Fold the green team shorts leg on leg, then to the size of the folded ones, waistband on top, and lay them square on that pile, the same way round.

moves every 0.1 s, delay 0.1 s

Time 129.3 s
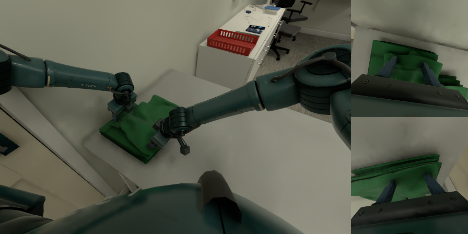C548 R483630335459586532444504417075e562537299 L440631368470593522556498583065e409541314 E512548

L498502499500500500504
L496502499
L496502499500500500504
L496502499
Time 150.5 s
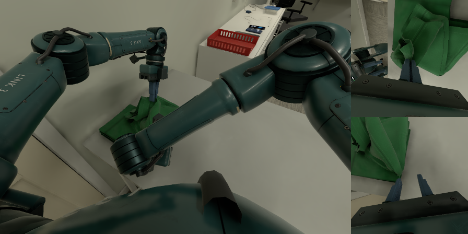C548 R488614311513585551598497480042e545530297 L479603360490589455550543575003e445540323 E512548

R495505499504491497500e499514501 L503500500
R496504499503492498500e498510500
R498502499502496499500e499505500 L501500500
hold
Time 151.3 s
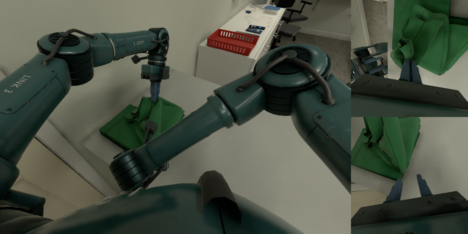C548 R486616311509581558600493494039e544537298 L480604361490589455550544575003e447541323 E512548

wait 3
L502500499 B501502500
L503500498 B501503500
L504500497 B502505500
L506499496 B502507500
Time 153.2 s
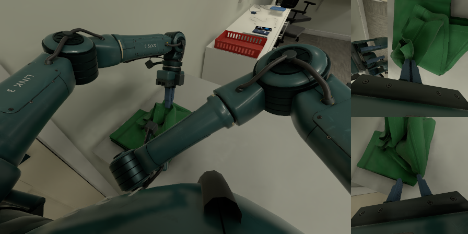C548 R486617311509581558600493494039e544537298 L495604352490589455550544575003e450541323 E512548

L512500492 B505514500
L512499492 B505514500
L510499493 B505513500
L510500494 B504511500
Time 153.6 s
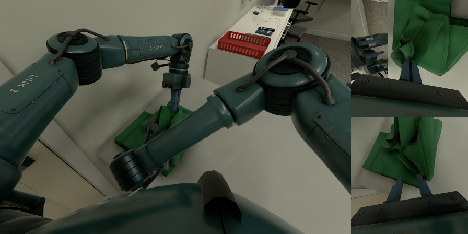C548 R486617311509581558600493494039e544537298 L500604348490589455550544575003e452541323 E512548

L509500495 B503510500
L508500495 B503509499
L506499496 B503507499
L505500497 B502505500
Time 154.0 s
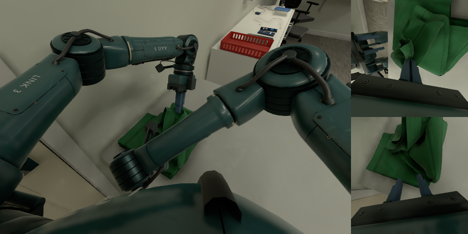C548 R486617311509581558600493494039e544537298 L504604346490589455550544575003e454541323 E512548

L504500498 B501504500
L502500498
hold
hold
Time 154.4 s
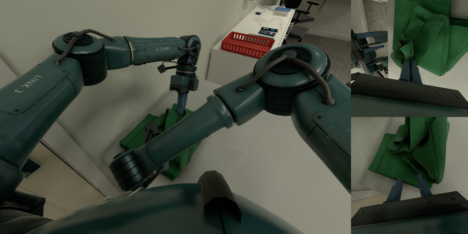C548 R486617311509581558600493494039e544537298 L506604345490589455550544575003e454541323 E512548

hold
hold
hold
R498502506501499500500e503508501
R496504512501498500503e507517501
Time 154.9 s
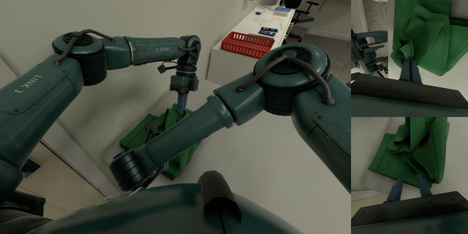C548 R486617311509581558600493494039e544537298 L506604345490589455550544575003e454541323 E512548

R495506517502497500500e507518501
R495506519503496499503e505517500
R495507521503495499500e504512500
R495508522503495500500
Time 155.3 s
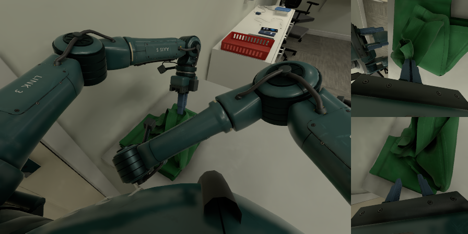C548 R484619317507579561600492498043e546544298 L506604345490589455550544575003e454541323 E512548

R497508522503495500500
R498507522503495499500
R499507521502496499500
R499507519502496500500
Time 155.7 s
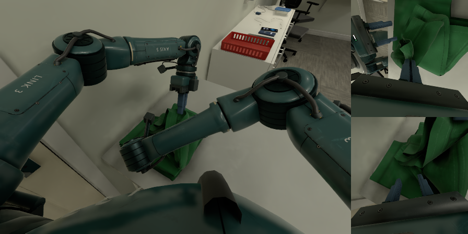C548 R482622326504577564600492504043e547546298 L506604345490589455550544575003e454541323 E512548

R500506518502496500500
R500506517502497499500
R500505514501498499500e503508499
R501503511501498500500e506509500
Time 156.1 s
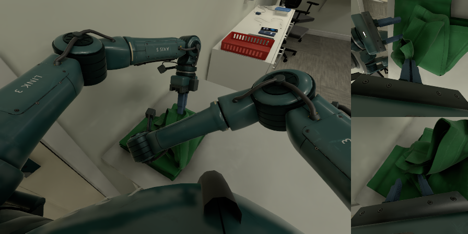C548 R482625335501574567599490510043e547547298 L506604345490589455550544575003e454541323 E512548

R502502507
hold
hold
hold
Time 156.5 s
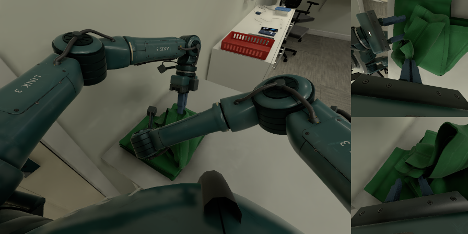C548 R483626338500574567599490512043e548549298 L506603345490589455550544575003e454541323 E512548

hold
hold
R499503500
R499506500
R500508500
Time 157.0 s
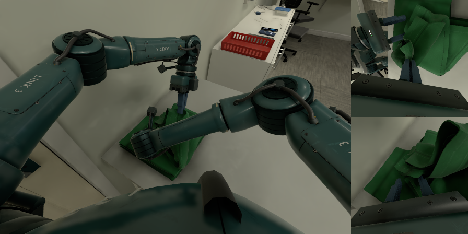C548 R482627338500574567599490512043e548549298 L506603345490589455550544575003e454541323 E512548

R501507500
R501506500
hold
hold
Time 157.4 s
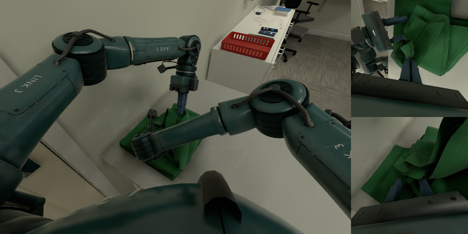C548 R483629338500574568599490512043e547551297 L506603345490589455550544575003e454541323 E512548

hold
R500501500
R500502500
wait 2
R500501501
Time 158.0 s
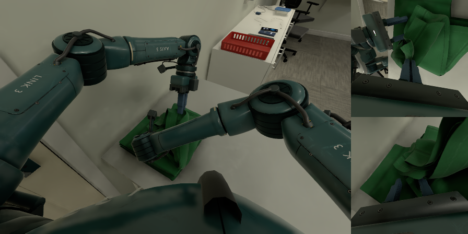C548 R483630338500574568599489512043e547551297 L506603345490589455550544575003e454541323 E512548

R500502501
hold
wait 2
R500501501500500499500
R500502501500500497500
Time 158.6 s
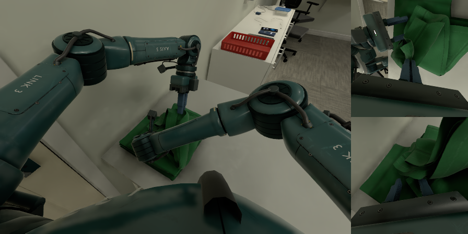C548 R483630338500574567599489512043e547552297 L506603345490589455550544575003e454541323 E512548

R500503501500500496500
R500502501501500497500
R500501501501499498494
R502501501500499498500
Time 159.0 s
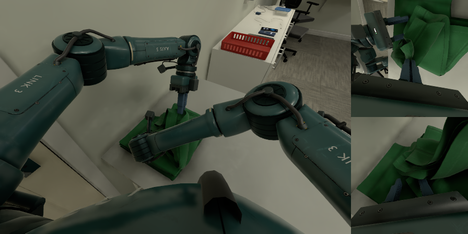C548 R483631338503574568598485511043e545552297 L506603345490589455550544575003e454541323 E512548

R503500501500500497488
R504500501501500496500
R504501500501500496492
R504501500500500495500
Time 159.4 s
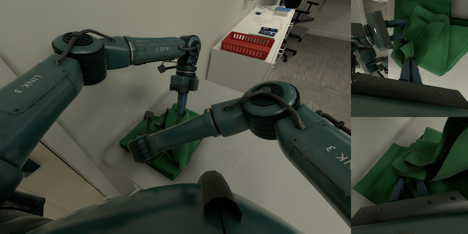C548 R484631338507573568597480512030e544551297 L506603345490589455550544575003e454541323 E512548

R503501501500500496493
R504501501
R505501501500500500492
R505501501500500500492
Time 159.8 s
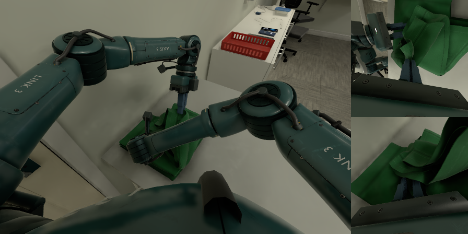C548 R485631339510572569596475512015e543551297 L506603345490589455550544575003e454541323 E512548

R504502501
R502502501500500500495
hold
R501502500
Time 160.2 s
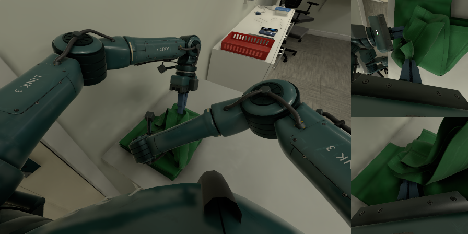C548 R486631339510572569596475512003e544551297 L506603345490589455550544575003e454541323 E512548

hold
hold
R500499500499501502500
R500497500499501504513e508504501
R497496499499501505500
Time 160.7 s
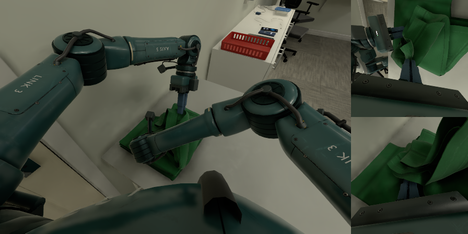C548 R486630339510572569597477511003e544551297 L506603345490589455550544575003e454541323 E512548

R495496499499500506516
R494496499499500507500
R496498499499500507506
R497500500499500506500
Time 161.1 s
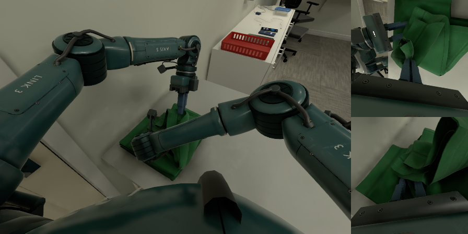C548 R485629338503574567598486511027e548552297 L506604345490589455550544575003e454541323 E512548

R496500500499500505500
hold
hold
hold
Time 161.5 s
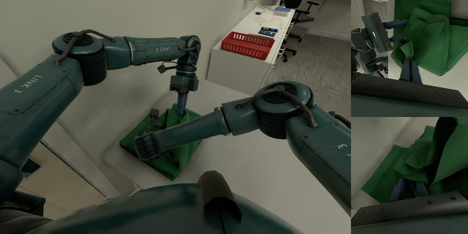C548 R483629338499575567599491511029e550552297 L506604345490589455550544575003e454541323 E512548

hold
R500502500
R500506500
R500507500
R500506500
R500505500
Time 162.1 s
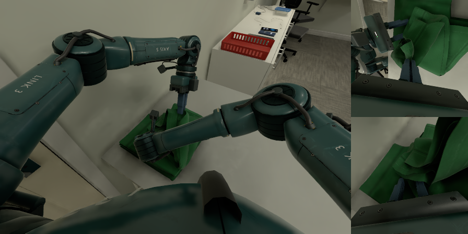C548 R483631338499574567599491511029e549553297 L506604345490589455550544575003e454541323 E512548

hold
hold
hold
R500504500
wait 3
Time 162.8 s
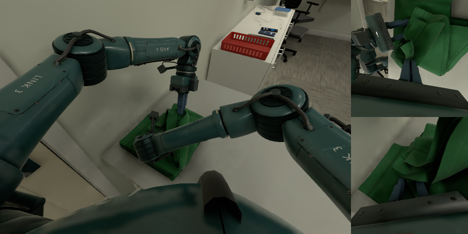C548 R483631338500574567599491511029e549554297 L506604345490589455550544575003e454541323 E512548

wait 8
R500505499500499500500
R500505499500498497500
R500504499500496494500
R500504499500496493500
R500505499500496493500
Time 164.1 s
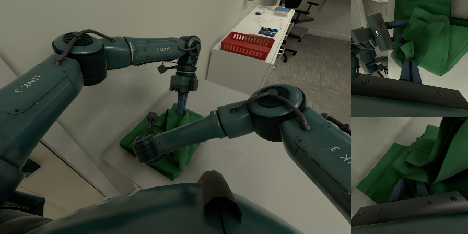C548 R483632338501573568598487513029e547553297 L506604345490589455550544575003e454541323 E512548

R500504500500496494500
R500503500500497495500
hold
hold
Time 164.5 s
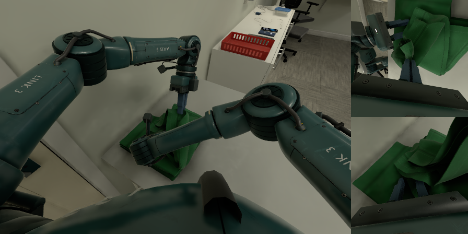C548 R483632338504572569596478518029e544552297 L506604345490589455550544575003e454541323 E512548

R501504499
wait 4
R501504499499499499500
R501505499499499498500
R501505499499498496493
R502504499500498495500
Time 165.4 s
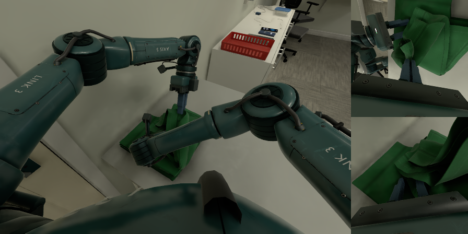C548 R483632338504572570595476519029e544552297 L506604345490589455550544575003e454541323 E512548

R505504500500498494490
R508504500500497493500
R508503501501497493500
R507503501501498494500
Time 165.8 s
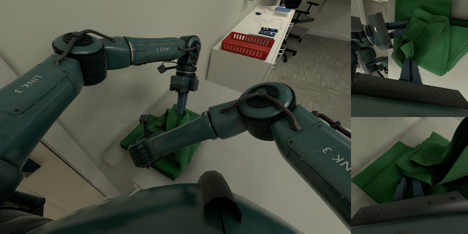C548 R483632338506571571593470523016e543552297 L506604345490589455550544575003e454541323 E512548

R507503501500499495492
R508504502499500497492
R506503502
R507503502
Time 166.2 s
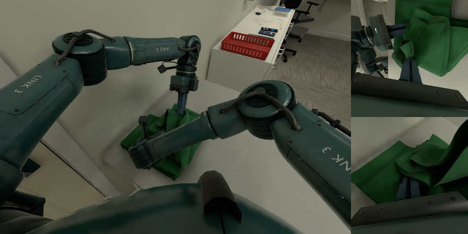C548 R484632338507570571590465525008e542551297 L506604345490589455550544575003e454541323 E512548

R506503502500501498495
R505504502
hold
R501505500499500500500
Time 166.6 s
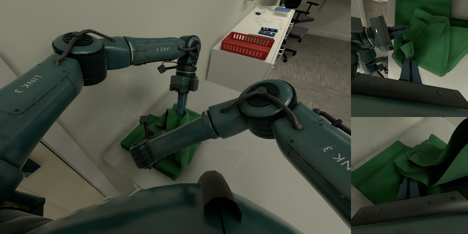C548 R485632338508569572590464524002e542551297 L506604345490589455550544575003e454541323 E512548

hold
hold
R500500500499499501500
R500499500497498503500e511503502
R499498500497498504500e516506502
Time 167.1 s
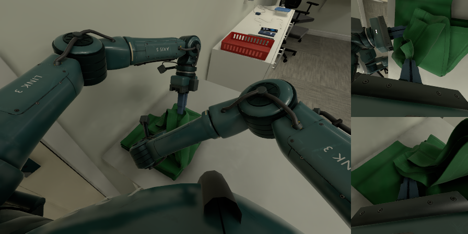C548 R485631338508569572590464524002e543550297 L506604345490589455550544575003e454541323 E512548

R499496499498498505500
R497495498497497505500
R496495497496496505500
R495496495495496505500
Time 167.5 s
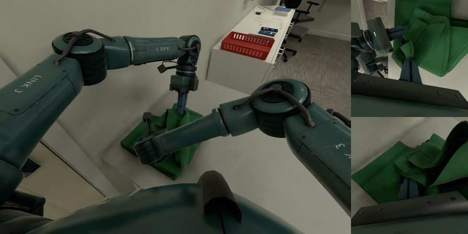C548 R485630337500573569591472529002e549551298 L506603345490589455550544575003e454541323 E512548

R494497494496497505500
R493498494496497504500
R494499495497497504500
R496499497
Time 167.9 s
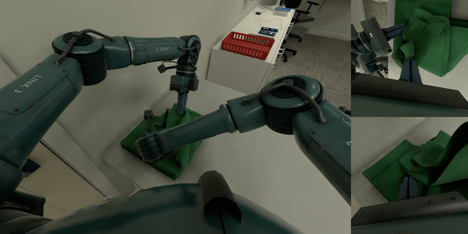C548 R482628335491576564591480536002e552549298 L506603345490589455550544575003e454541323 E512548

hold
hold
hold
R502500502501500500500
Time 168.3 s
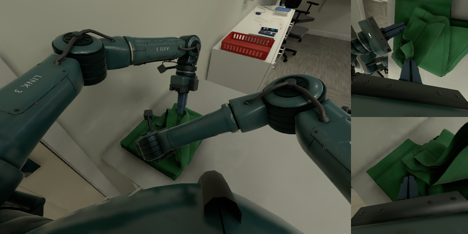C548 R481628334489577563591483537002e553549298 L506604345490589455550544575003e454541323 E512548

R504499503502501500500e504502500
R506497504503501500500e505502500
R507496505504502500500
R507496506504502500500
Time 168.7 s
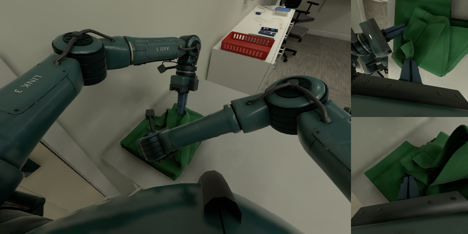C548 R483627336490575566592481536002e554550298 L506604345490589455550544575003e454541323 E512548

R507497505504502500500
R507497505
R505498504502501500500
hold
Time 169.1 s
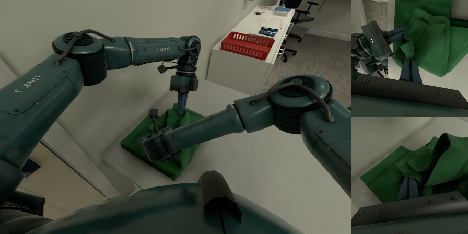C548 R486626338491572569592480532002e556549298 L506604345490589455550544575003e454541323 E512548

R501500501501500500500
R500500500
hold
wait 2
R500502502500500498500
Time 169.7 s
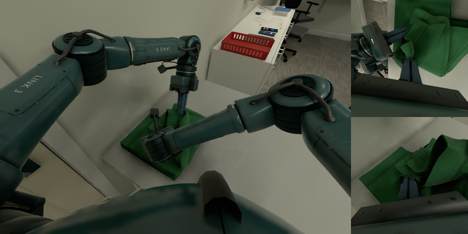C548 R486626338491571570593479532002e556549298 L506604345490589455550544575003e454541323 E512548

R500504503501500495500
R499507503501499494500
R499508502500500495500
R499507501500500496500
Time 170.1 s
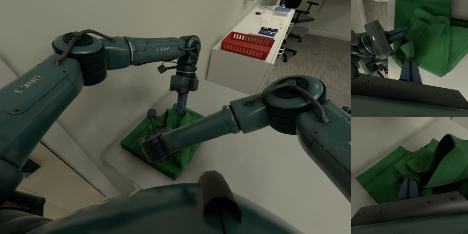C548 R486627339495570571591474532002e553550298 L506604345490589455550544575003e454541323 E512548

R500507500499500497500
R500506500
hold
hold
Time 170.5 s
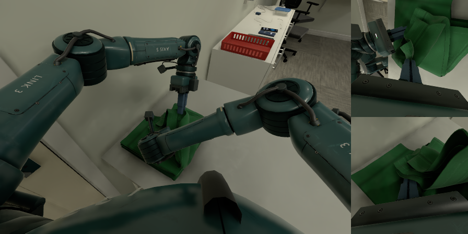C548 R486630339498571571590470532002e550551298 L506604345490589455550544575003e454541323 E512548

hold
hold
hold
hold
hold
hold
hold
R501501500
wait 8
R499502499
R498502498499499501500
R496501496498498501500
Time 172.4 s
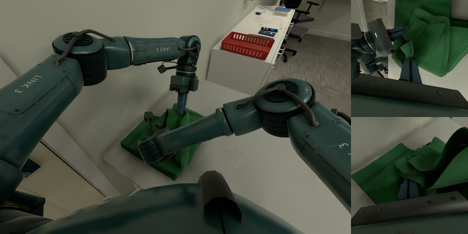C548 R485630339498571570590470533002e550551298 L506604345490589455550544575003e454541323 E512548

R495500496497497501500
R494501495497497501500
R494502495498497501500
R494502495498497501500
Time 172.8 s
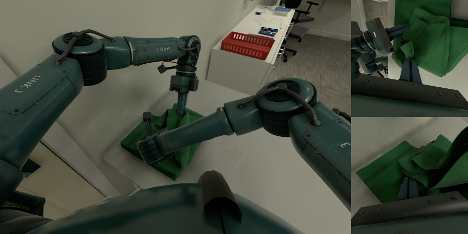C548 R483630337494574567589473537002e551551298 L506604345490589455550544575003e454541323 E512548

R495501496498497501500
R496501497498498501500
R496501497499498501500
hold
